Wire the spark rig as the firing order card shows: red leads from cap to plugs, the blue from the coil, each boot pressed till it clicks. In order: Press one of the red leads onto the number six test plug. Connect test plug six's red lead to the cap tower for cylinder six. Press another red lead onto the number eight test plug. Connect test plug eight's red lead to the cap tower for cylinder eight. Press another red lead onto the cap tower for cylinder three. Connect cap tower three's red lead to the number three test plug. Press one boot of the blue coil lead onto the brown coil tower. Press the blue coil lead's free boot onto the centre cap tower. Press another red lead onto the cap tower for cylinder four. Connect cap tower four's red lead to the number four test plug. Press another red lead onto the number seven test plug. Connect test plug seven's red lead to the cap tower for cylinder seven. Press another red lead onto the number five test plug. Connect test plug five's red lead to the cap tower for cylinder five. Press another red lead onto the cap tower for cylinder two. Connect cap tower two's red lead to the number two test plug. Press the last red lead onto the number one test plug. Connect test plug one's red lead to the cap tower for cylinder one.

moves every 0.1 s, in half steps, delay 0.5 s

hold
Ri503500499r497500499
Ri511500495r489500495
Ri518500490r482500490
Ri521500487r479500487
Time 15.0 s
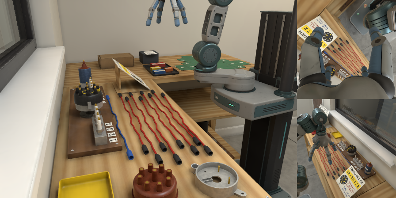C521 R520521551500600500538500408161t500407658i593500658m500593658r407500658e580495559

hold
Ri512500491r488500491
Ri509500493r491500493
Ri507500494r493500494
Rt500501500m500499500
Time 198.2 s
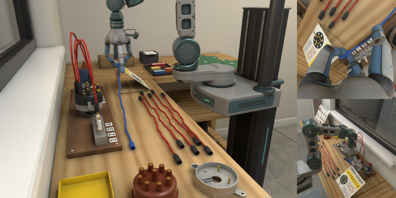C521 R466563534497600503402498479010t500486656i599500656m500514656r391500650e538483528

R531458543502496504500e531510547
R519472531499484503500e534508581
R514480524498478501500e529504588
R506482517500476500500e522500587
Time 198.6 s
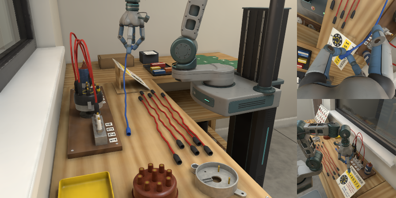C521 R479546550491600503401490507010t500486656i599500656m500514656r391500650e555486528

R500476518499476503500e514494595
R496470520497482504500e505490593
R488472512495498504500t500511495i500500499m500482490e492490548
R481478507497518504500e480494494
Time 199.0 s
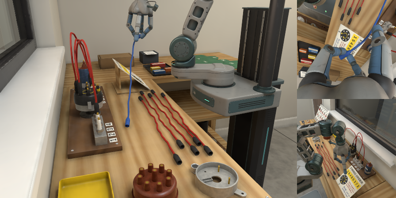C521 R487536560487599504401487506010t500486656i599500656m500514656r391500650e562488537

R475484499501526502500i499500500m500482489e474496459
R474488501503528501500e469496440
R471488499503526501500
R464488495505524502500
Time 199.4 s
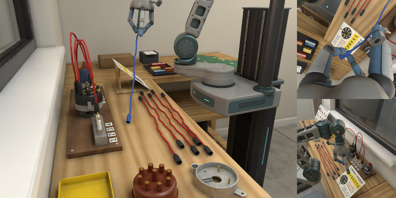C521 R488532563486599501401486492010t500486656i599500656m500514656r391500650e565487555

R458488496506516504500
R451486495506508504500
R438480496506500504500
R422476495509494505500
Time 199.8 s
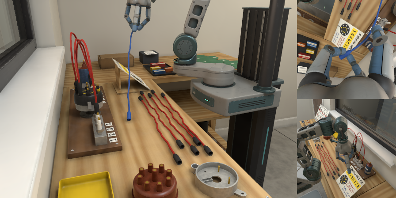C521 R483527565484599503402484506010t500485657i598500655m500514655r391500650e560486550

R404472493510486506500
R392472492509482509500
R393488489504484513500
R403510482498486514500
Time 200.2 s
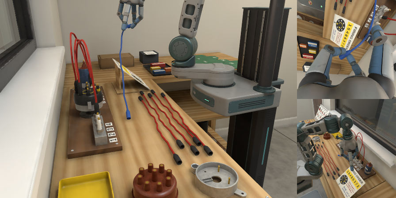C521 R474524564483598508403482518010t500485657i598500655m500514655r391500650e549484537

R424534476489492514500
R443552478482496513500
R458560482473500513500
R464562480468502511500
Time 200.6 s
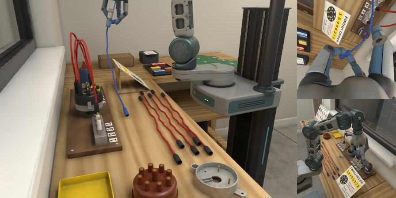C521 R454519562479597513403478508010t500485657i598500655m500514655r391500650e530484536

R467564482460506510500
R467566478453508509500
R470562479444510509500
R471556485440514509500
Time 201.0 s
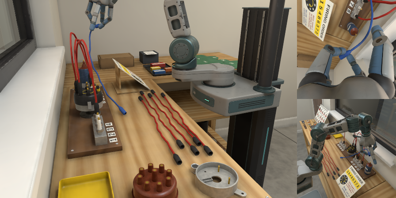C521 R437525558470595505405469503010t500485657i598500655m500514655r391500650e521486540

R474550488440516509500
R481542489442516508500t500512494i499500500m500483491
R485534492445518506500
R487528495449518504500
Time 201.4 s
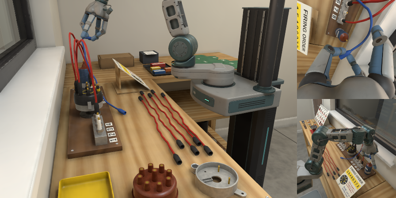C521 R430537554463592485407465514010t500485657i598500655m500514655r391500650e519487551

R489524496455516504500
R492520497464512504500
R495512498479508501500
hold
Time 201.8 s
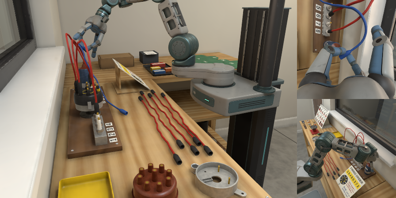C521 R423549549454574451412472539009t500485657i598500656m500514655r391500650e514490563

hold
hold
hold
hold
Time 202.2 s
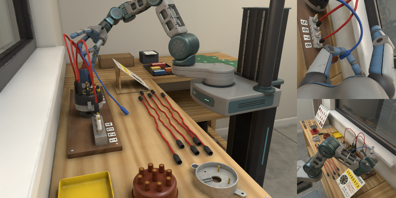C521 R420553547446554435418485556009t500485657i597500656m500514656r391500650e510494571

hold
hold
Rt500507496
hold
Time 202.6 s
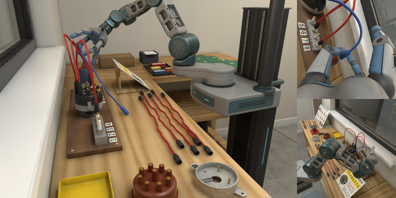C521 R420554547445552434419487557009t500485657i597500656m500514656r391500650e510494571

Rt500498504i527500482m500505506r485500488
hold
Rt500500502m500503504r488500490
Rt500504500i508500494m500497501
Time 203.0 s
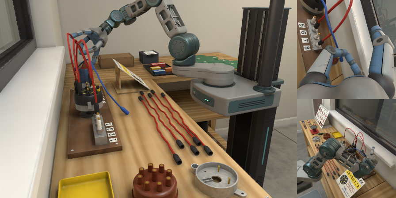C521 R420554547445552434419487557000t500492654i597500656m500506652r391500650e510494571

Rm500495500
Rt500505498i499500501m500492496r501500500
Rt500509495i493500506m500487492r505500504
Rt500504498m500494497r507500506
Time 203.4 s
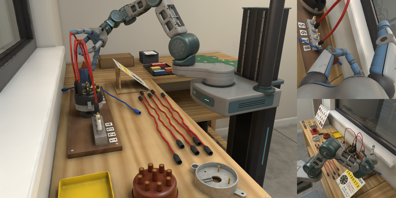C521 R420554547445552434419487557000t500490657i616500644m500509656r381500643e510494571

Ri493500505r507500505
Rt500503499i493500505m500496498r507500505
Ri493500505r506500505
R504488505t500500499i498500502m500498498r502500502
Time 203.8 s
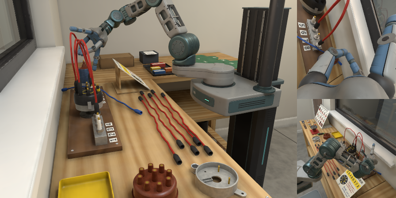C521 R420554547445552434419487557000t500493658i624500638m500508658r377500639e510494571

R511470513t500493500i505500496m500505499r495500497
R522454532t500488500i511500492m500511500r490500492
R535446554t500488500i510500491m500512500r491500492
R543444566t500493500r493500494e537494544
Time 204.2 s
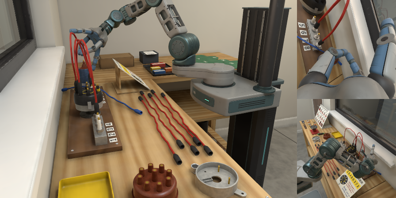C521 R420554547445552434419487557000t500493658i615500645m500508658r385500645e510494571

R544448568m500504500e540496556
R549454570m500501500e544498563
R553460574e544502570
R561486566498498501500m500499500e550502563
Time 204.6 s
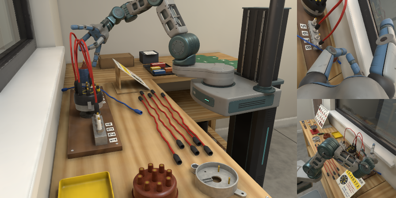C521 R422548550445552434419487558007t500486657i617500644m500513657r383500644e513493572

R564520547496498502500e556500548
R557538495505490502500e551492518
R547538440521478499500e535482476
R534530413539470497500
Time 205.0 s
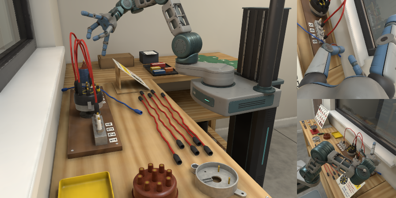C521 R430538562445552435419487558022t500480657i624500638m500521657r376500638e521492583

R525522417549468496500
R522518430554468496500
R522518434555470494500
R523520427555470494500
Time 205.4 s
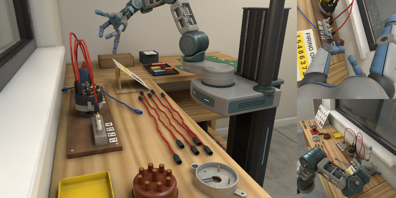C521 R445539573446552433418486555022t500480657i624500638m500520657r376500638e533491592

R523522423552468493500
R526526421547468491500
R526530421544470490500
R527534418539472488500
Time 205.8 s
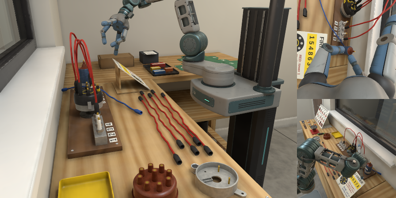C521 R451545556462573444408474529021t500480657i624500638m500520657r376500638e537486579

R529538417536474487500
R530546415534472488500
R532554409532470489500
R532562405529464491500
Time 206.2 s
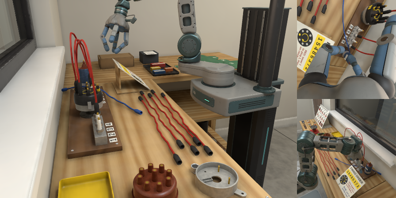C521 R457551541476591467404474496021t500480657i624500638m500520657r376500638e540484565

R532570405525458492500
R516578432516466497500
R494586469506480499500
R474582506502492499500e452516483
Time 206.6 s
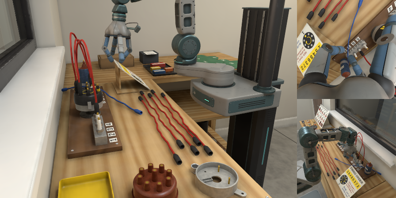C521 R463559525490599489405487471021t500480657i624500638m500520657r376500638e537483553

R464572526
R465558532498500501500
R471544527
R483526515
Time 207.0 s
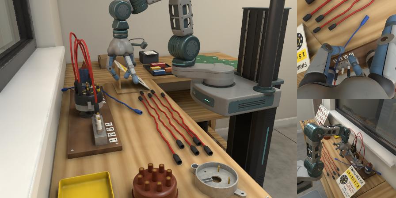C521 R469574506496600505416499445021t500480657i624500638m500520657r376500638e529484540

hold
hold
hold
R511502495497504499500
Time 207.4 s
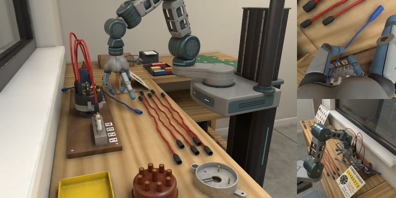C521 R463590510496600506419501442021t500480657i624500638m500520657r376500638e519488537

R521504488495508498500
R525510483
R524516482497502499500
R516520488499502498500
